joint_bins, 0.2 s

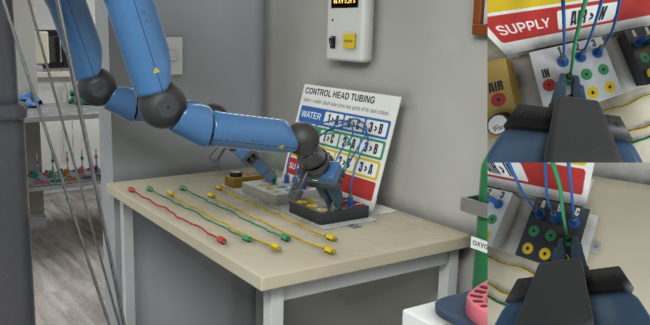R joints 11 8 73 30 -49 -49, 606 -227 59, 62 27 -74, 42 -91 2, 14. L joints -12 9 71 13 -39 -21, 609 70 58, 62 -28 -73, -43 -90 -2, 14. Torso joints 777. Base. Camera -380 -1514 466, 49 85 -20, 87 -50 1

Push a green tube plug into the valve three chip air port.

128 131 119 131 133 124 1 128 130 121 129 133 126 0 128 128 128 128
